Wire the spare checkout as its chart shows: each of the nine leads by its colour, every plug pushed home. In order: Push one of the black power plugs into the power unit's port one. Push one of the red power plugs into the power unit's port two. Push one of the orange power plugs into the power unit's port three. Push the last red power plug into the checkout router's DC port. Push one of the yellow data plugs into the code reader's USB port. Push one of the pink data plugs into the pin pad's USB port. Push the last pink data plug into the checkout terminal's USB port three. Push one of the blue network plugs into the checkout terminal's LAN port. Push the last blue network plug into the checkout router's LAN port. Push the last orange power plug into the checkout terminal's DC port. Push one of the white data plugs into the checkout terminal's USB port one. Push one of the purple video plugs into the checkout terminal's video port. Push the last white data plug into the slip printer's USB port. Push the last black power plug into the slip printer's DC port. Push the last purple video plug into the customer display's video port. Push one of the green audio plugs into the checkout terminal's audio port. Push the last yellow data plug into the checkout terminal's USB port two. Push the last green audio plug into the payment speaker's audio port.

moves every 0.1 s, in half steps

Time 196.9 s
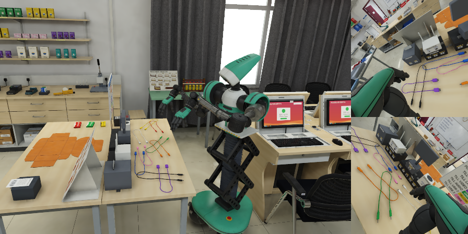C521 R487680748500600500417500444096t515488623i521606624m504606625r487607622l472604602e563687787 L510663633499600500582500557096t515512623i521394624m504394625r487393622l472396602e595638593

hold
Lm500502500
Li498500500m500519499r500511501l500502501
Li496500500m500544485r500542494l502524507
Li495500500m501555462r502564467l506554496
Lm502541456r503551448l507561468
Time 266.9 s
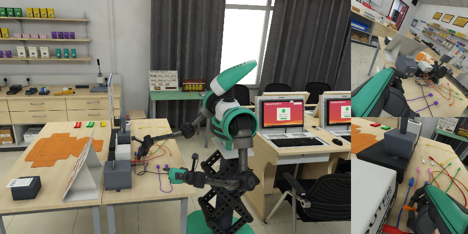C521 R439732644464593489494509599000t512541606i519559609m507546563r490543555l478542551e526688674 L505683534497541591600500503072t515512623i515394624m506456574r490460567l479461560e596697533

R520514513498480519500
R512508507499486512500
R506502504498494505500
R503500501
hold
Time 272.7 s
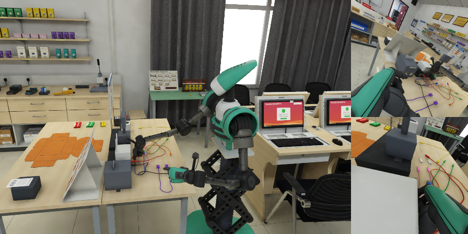C521 R432732642467594494510509599000t507544604i518561609m507545563r490543556l478542551e518677662 L506683535497541591600500503072t515512623i515394624m506456574r490460567l479461560e596697533

Rt507494502i500496497m500499506r500498508l501498505
Rt509488503i500502499m500498508r500498506l501497507
Rt506488503i500502499m499499507
R498498492501496502500t505491501i500500498r500500502l500499504
R504498503501488511500t503497500r500500502
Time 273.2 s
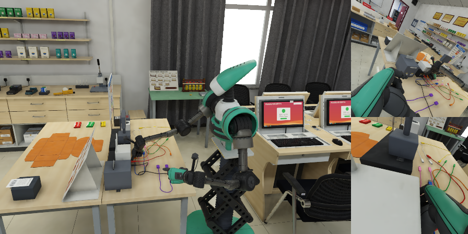C521 R431732641466594494508510599007t515532606i517566609m506543573r490541563l478539558e518677662 L505684535497541591600500503072t515512623i515394624m506456574r490460567l479461560e596697533

R509502509502478521500t503498501i501496498r500500502
R514504515500474527500i501496498r500500502
R515504517497474526500i501496499e543548579
R510502511497482517500t499501500i500499500
hold
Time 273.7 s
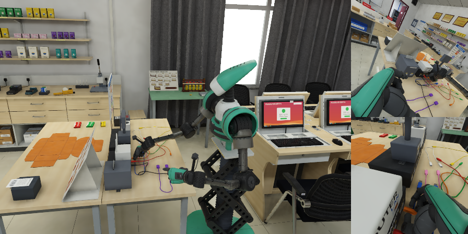C521 R433732644450586485487510599008t518530607i518562607m506543574r490541566l478539559e528689677 L505683535497541591600500503072t515512623i515394624m506456574r490460567l479461560e596697533

hold
hold
Rt500505500i500496501
hold
Ri500495500
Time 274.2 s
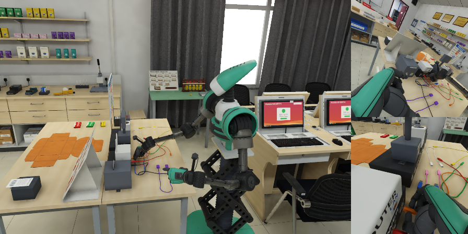C521 R433732644450585485486510599004t517533607i518561608m506543574r490541566l478539559e528689678 L505684535497541591600500503072t515512623i515394624m506456574r490460567l479461560e596697533

Ri501494500
hold
Rt501502497i501495497
Rt502514490i503486489m500500498r500500498l501501498
Rt503523483i505478482m501500497r500500497
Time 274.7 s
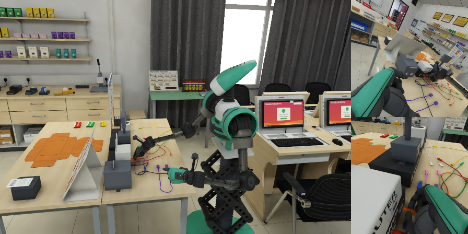C521 R433732644450585485486510599001t518534606i519557608m506543573r490541565l478539559e528689678 L505684535497541591600500503072t515512623i515394624m506456574r490460567l479461560e596697533

Rt504527481i506476480l501501497
Rt504528480i506474479m500500497r500500497
Rt504528479m500500497r500500497l500500498
Ri506474478m500500497l500500498
Rm500500497r500500497l500500498
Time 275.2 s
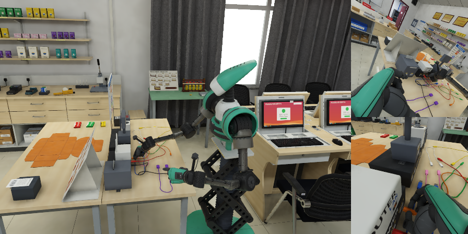C521 R433732644450585485486510599000t518535607i519558609m507543568r490541560l479540555e528689678 L505683535497541591600500503072t515512623i515394624m506456574r490460567l479461560e596697533

hold
R497498499500504500500i506473477m500500497r500501497l500501498
R493498499500508500500
R488498497500512500500
R483496497501514502500m500501498r500501498l500501498
R480496496501514502500
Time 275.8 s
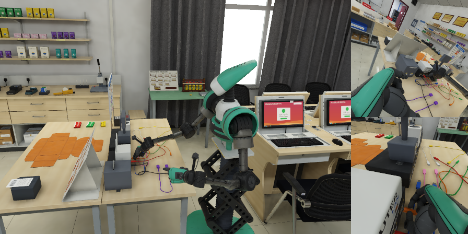C521 R432732644449586489494509599000t515536607i519558609m507543564r490542557l478541552e526688674 L506683535497541591600500503072t515512623i515394624m506456574r490460567l479461560e596697533

R480496496501512502500
R484496494500508500500
hold
hold
R487494491499504503500
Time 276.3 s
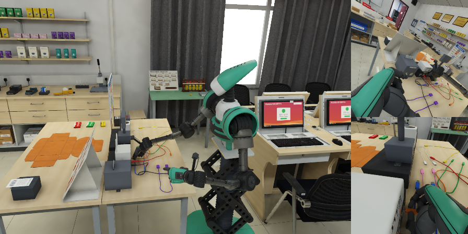C521 R431732644449586492501509600000t512537606i519558609m506544563r490542556l478542551e524686671 L506683535497541591600500503072t515512623i515394624m506456574r490460567l479461560e596697533

R486490489499506503500
R486492489t511525481m500501499r500501500
R495500498t507522484i505478483
R498498501500502500500
Rt507523483i505478482
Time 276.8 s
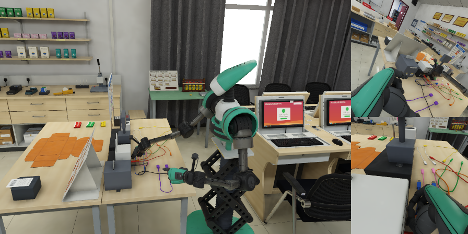C521 R429730642448585494504509599000t514542604i520549606m506545562r490543556l478542551e523684668 L505683535497541591600500503072t515512623i515394624m506456574r490460567l479461560e596697533

R496500500500500500500t506516490i503486490m500500501
Rt505512494i502491494m500499503r500499501l501499501
R500500500500500500500i502491493m500499504r500499502l501499502
Rt505512492i503490492r500499503l501499503
R498502501i503490492m500500502
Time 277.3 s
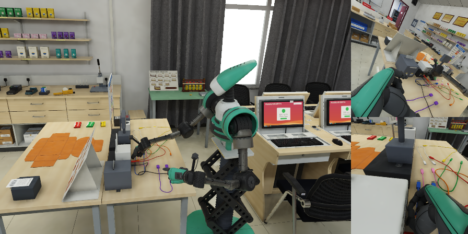C521 R429730642448585494504509599000t514543605i519549607m507544566r490542558l479541553e523684668 L505684535497541591600500503072t515512623i515394624m506456574r490460567l479461560e596697533

Rt505512491i503490491
Rt506515487i505487487
Rm500500499r499501498l500501499
Rt506515486m500500497l500501498
Rt505513488i505489489r500501497
R500498500t505510490i505491491
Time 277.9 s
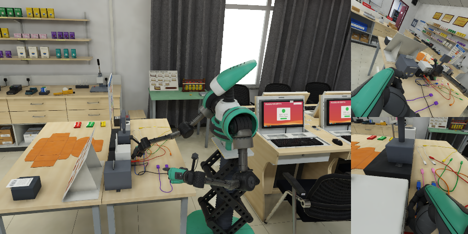C521 R429730643448585494504510599000t514542604i520550606m507544564r490543557l478542552e523684668 L505683535497541591600500503072t515512623i515394624m506456574r490460567l479461560e596697533

R504498500t503503495i503499496m500500502r500499501l501499501
R510498502500498500500t502490500i501513501m500500505r500498506l501498505
R518500505502490499500t501481502i499521503m500499509r500498508l500499504
R523500507504480500500t500482504i498519505m500499508l500499503
R523500507506464499500t500490502i498509502r500500504l500500502
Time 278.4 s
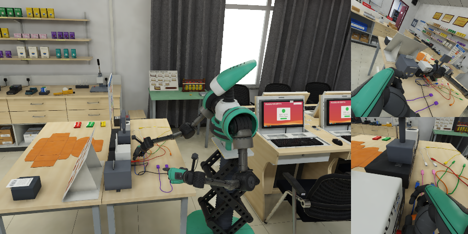C521 R433730643449585490494507600016t515525605i520569609m507543573r490540564l479540556e526687672 L505684535497541591600500503072t515512623i515394624m506456574r490460567l479461560e596697533

R521502507507452501500t501498501i499501500r500500502
R519504506508446503500t501502500i499498499l500500502
R518504505508448503500i499497499
R514504502507460501500t501502500e516502561
R510502502504474500500t501502500i499498500l500500501e508496540
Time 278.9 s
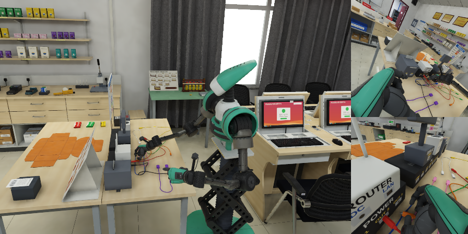C521 R437731644454586477456501590014t517526606i519567608m507543574r490540566l478539559e533692690 L505683535497541591600500503072t515512623i515394624m506456574r490460567l479461560e596697533

R503500501501488502500
Rt500502500i499499500
R500500500500500500500i500499500
hold
Ri500499500
R500500500t501501501i500499500
R502504499500496500500
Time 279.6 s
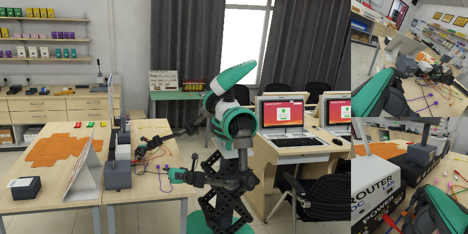C521 R438731644455586475451500587011t517529606i518565608m507543574r490540566l478539559e534691692 L505684535497541591600500503072t515512623i515394624m506456574r490460567l479461560e596697533

R503508496500494500500t500501500
R504510498
R502512499
R500512500
R500510500
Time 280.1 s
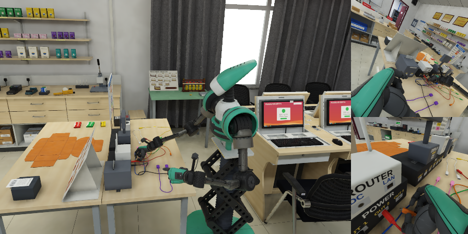C521 R438733643456586474449500586009t517530606i518565608m507543574r490540566l478539559e535692693 L505683535497541591600500503072t515512623i515394624m506456574r490460567l479461560e596697533

R500510500
R500512500
R500512500
R502512499t500499501
R502510499
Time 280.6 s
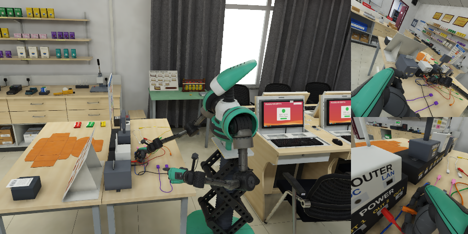C521 R438736643456586474449500586009t518530606i518565608m507543574r490540566l478539559e535692692 L505683535497541591600500503072t515512623i515394624m506456574r490460567l479461560e596697533

hold
hold
hold
Rt499505500i500496500
R500502500i500495500
Ri500495500
